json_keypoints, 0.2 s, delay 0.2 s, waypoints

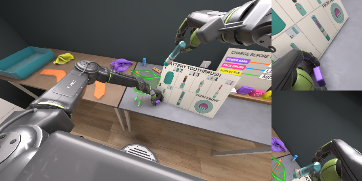R 452 -47 464, 44 19 -87, 75 45 48, 17, tips 14 29 124, 23 60 125, 6 62 125, -10 43 56, -22 42 51. L 477 -41 29, -26 -27 -93, -70 72 -1, 50, tips 16 -14 124, 24 -79 126, 6 -79 125, -10 -41 60, -22 -41 53. Base. Camera 97 20 617, 59 17 -79, 27 -96 0
{"right": {"points": [398.2, -70.5, 568.8, 437.8, -55.4, 455.0, 465.4, -38.9, 472.7], "thumb": [14.2, 29.1, 124.2], "index": [22.8, 59.8, 125.3], "middle": [5.6, 61.6, 125.3], "ring": [-9.8, 42.8, 55.8], "little": [-22.0, 41.9, 51.2]}, "left": {"points": [508.7, -8.5, 139.7, 452.5, -15.9, 28.2, 501.6, -66.3, 29.0], "thumb": [15.8, -13.6, 124.4], "index": [23.9, -79.5, 125.6], "middle": [6.4, -78.5, 125.3], "ring": [-9.8, -41.0, 60.0], "little": [-21.8, -40.5, 53.3]}, "base": [0.0, 0.0, 0.000]}

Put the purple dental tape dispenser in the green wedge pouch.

{"right": {"points": [398.3, -71.1, 569.0, 443.3, -52.5, 458.7, 460.0, -42.6, 469.4], "thumb": [17.1, 50.3, 117.5], "index": [21.2, 50.1, 122.1], "middle": [5.9, 50.8, 120.3], "ring": [-9.9, 42.9, 55.5], "little": [-21.4, 41.1, 51.8]}, "left": {"points": [487.1, -31.4, 153.9, 449.9, -19.2, 35.2, 498.3, -69.5, 35.4], "thumb": [16.1, -13.6, 124.3], "index": [23.9, -79.5, 125.5], "middle": [6.3, -80.0, 125.3], "ring": [-9.8, -40.6, 62.2], "little": [-21.4, -39.6, 58.1]}, "base": [-0.1, 0.6, 0.000]}
